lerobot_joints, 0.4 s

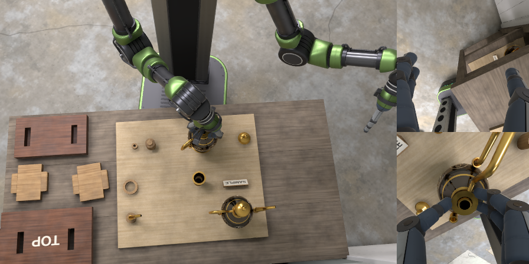R joints -41 12 112 15 -88 153, 429 112 160, 4 -5 -100, -32 -95 4, 31, tips 0 -23 144, 12 24 147, -12 26 146. L joints 73 23 95 44 -110 98, 305 701 162, 5 12 -99, 91 -42 0, 126, tips 0 75 145, 12 -74 147, -12 -74 147. Torso joints 666. Base. Camera 769 84 1388, -27 1 -96, -7 100 3
{"right_j1.pos": -41.2, "right_j2.pos": 11.6, "right_j3.pos": 112.1, "right_j4.pos": 15.5, "right_j5.pos": -88.5, "right_j6.pos": 153.2, "right_grip.pos": 24, "right_thumb_x.pos": 0.0, "right_thumb_y.pos": -23.0, "right_thumb_z.pos": 144.3, "right_index_x.pos": 11.5, "right_index_y.pos": 23.7, "right_index_z.pos": 146.6, "right_middle_x.pos": -11.5, "right_middle_y.pos": 25.7, "right_middle_z.pos": 146.3, "left_j1.pos": 73.1, "left_j2.pos": 23.3, "left_j3.pos": 94.6, "left_j4.pos": 43.9, "left_j5.pos": -110.3, "left_j6.pos": 97.8, "left_grip.pos": 100, "left_thumb_x.pos": 0.0, "left_thumb_y.pos": 75.2, "left_thumb_z.pos": 145.4, "left_index_x.pos": 11.5, "left_index_y.pos": -74.1, "left_index_z.pos": 146.5, "left_middle_x.pos": -11.5, "left_middle_y.pos": -74.1, "left_middle_z.pos": 146.5, "t1.pos": 665.8, "forward.pos": 0.0, "left.pos": 0.0, "turn_left.pos": 0.0}

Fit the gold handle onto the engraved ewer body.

{"right_j1.pos": -41.2, "right_j2.pos": 11.3, "right_j3.pos": 111.8, "right_j4.pos": 15.4, "right_j5.pos": -87.8, "right_j6.pos": 153.0, "right_grip.pos": 14, "right_thumb_x.pos": 0.0, "right_thumb_y.pos": -22.0, "right_thumb_z.pos": 144.3, "right_index_x.pos": 11.5, "right_index_y.pos": 22.7, "right_index_z.pos": 146.5, "right_middle_x.pos": -11.5, "right_middle_y.pos": 24.7, "right_middle_z.pos": 146.3, "left_j1.pos": 73.1, "left_j2.pos": 23.3, "left_j3.pos": 94.6, "left_j4.pos": 43.9, "left_j5.pos": -110.3, "left_j6.pos": 97.8, "left_grip.pos": 100, "left_thumb_x.pos": 0.0, "left_thumb_y.pos": 75.2, "left_thumb_z.pos": 145.4, "left_index_x.pos": 11.5, "left_index_y.pos": -74.1, "left_index_z.pos": 146.5, "left_middle_x.pos": -11.5, "left_middle_y.pos": -74.1, "left_middle_z.pos": 146.5, "t1.pos": 665.8, "forward.pos": -0.1, "left.pos": -0.1, "turn_left.pos": 0.0}
